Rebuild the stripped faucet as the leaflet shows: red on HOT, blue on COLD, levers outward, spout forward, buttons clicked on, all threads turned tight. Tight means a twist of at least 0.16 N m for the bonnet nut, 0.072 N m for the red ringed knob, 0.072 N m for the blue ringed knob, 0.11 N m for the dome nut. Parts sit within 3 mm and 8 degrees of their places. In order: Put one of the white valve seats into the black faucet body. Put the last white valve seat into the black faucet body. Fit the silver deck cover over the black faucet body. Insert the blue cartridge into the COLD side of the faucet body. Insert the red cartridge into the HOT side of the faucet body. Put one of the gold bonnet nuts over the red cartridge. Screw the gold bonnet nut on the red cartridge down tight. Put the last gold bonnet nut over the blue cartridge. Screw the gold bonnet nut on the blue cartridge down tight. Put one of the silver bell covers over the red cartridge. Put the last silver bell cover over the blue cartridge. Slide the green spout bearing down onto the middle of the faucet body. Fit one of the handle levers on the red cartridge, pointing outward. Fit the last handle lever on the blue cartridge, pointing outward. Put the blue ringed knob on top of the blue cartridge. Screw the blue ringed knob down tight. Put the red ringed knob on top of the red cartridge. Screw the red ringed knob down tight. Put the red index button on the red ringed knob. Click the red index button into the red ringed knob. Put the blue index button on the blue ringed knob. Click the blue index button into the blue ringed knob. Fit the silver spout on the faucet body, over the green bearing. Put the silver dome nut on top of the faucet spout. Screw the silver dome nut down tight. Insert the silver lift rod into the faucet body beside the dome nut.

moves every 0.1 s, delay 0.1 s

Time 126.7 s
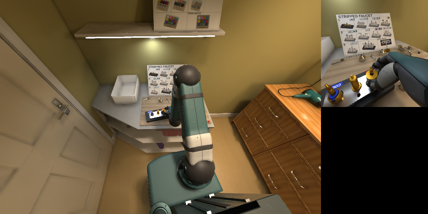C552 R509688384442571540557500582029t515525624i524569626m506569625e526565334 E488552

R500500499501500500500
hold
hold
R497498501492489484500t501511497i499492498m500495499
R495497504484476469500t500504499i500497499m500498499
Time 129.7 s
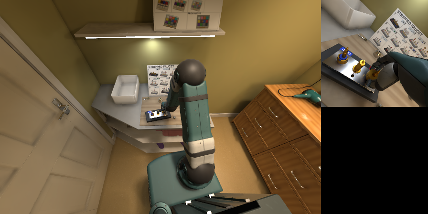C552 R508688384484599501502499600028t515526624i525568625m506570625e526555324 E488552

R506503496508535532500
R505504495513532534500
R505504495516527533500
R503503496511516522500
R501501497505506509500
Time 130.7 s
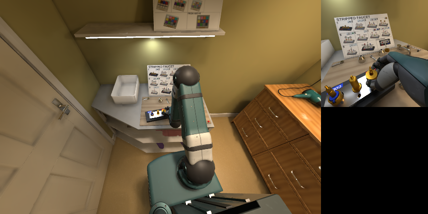C552 R509688383442570540557500582029t516526624i524569625m506569625e526564332 E488552

R495495505484467462500t499498500i500502500m500502500
R495497504489463464500t499496500i500504500m500505500
R495497502495461466500i500504500
R494497501500459469500t500497500m500502500
R495499500504458470500
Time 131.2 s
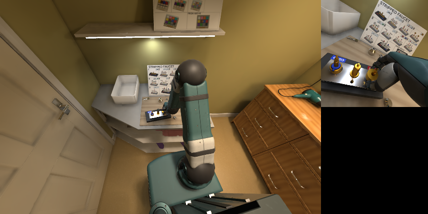C552 R509688384483598502504498600037t515522624i524573626m506573625e526555324 E488552

R495500498508458471500
R495501496514459472500m501501501
R496501495517463474500
R497502496512477484500
R499501499505491494500
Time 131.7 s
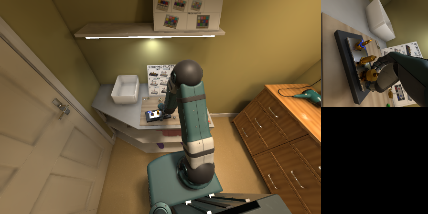C552 R508688384530591528432500573040t515520624i524574626m507575626e522555324 E488552

hold
hold
R500500500499501501500t500504501i500494500m500494500
R500500500498502501500
R500500500498503502500t500504500i500494500m500494500
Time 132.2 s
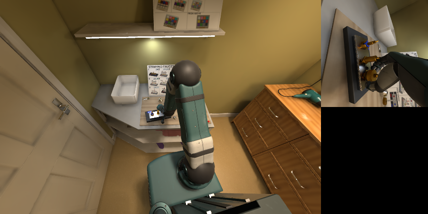C552 R508688384531590531430500571038t515521624i524573626m507573626e522555324 E488552

R501500500498503502500t500505500i500499500m500499500
R501500500497504503500t500506499m500500499
R501499501495508506500t500504499i499496499m500496498
R502499503491520514500t501508498i499492498m499492498
R504499504487531521500t502514496i499489497m499489497
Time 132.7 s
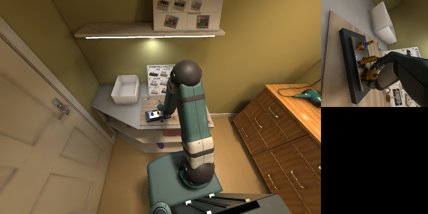C552 R508688384526594521438500579030t515525624i524569626m507571625e523554323 E488552

R505498503488537525500t502515496
R506499501491539527500m500492497
R506500500496540528500i498491498
R506500499499539529500
R506501497504537531500m500493498
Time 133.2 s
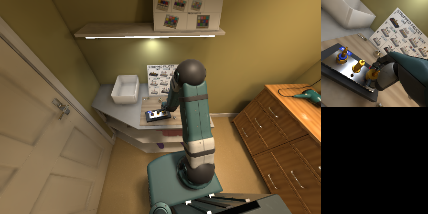C552 R509688384489599501495499600027t515526624i525568625m506568625e526554324 E488552

R506502496508536532500
R505503495513532534500
R504504495516527533500
R503503496512516522500
hold
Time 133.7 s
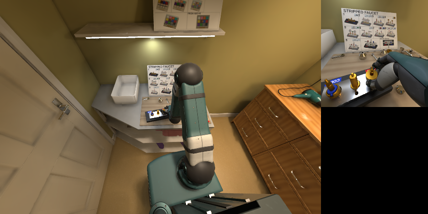C552 R509688384445575535553499585028t515525624i524569626m506568624e526563332 E488552

hold
Rt502510498i499492498m500496500
R499500500499498497500t501508499i499494499m500497500
R497498502492489484500t500503500i500498500m500499500
R496497504485478471500t500499500i500501500m500501500
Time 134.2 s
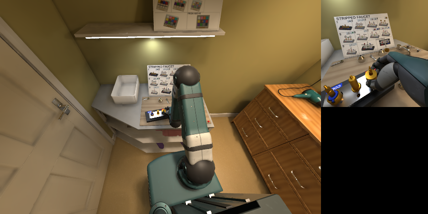C552 R510688384442570541557499582029t515525624i524569626m506569625e526566334 E488552

R494496505485469464500t499497500i500503500m500503500
R494496504489463464500t500495499i500505499m500505499
R494497503494460466500
R494498501499459469500t500497500m500501500
R495499499505458470500m500500501
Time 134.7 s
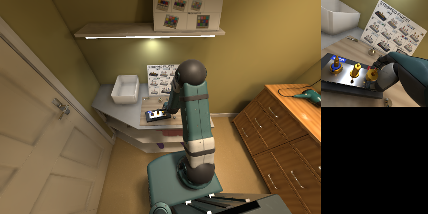C552 R509688384483599502504499600039t515520624i524574625m506573625e526555324 E488552

R496500498509458471500
R496501496514459472500i499499500m500501500
R496502495516463474500
R497502496512477484500
hold
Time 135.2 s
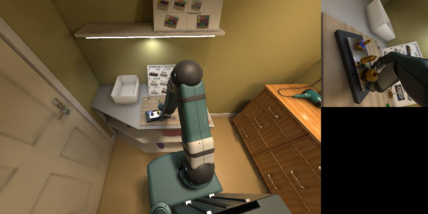C552 R509688384528593525435499576041t515519624i524574625m506574625e522555323 E488552

R500500500501499499500
hold
hold
R500500500499501501500t500505500i500496500m500495500
R500500501498502502500
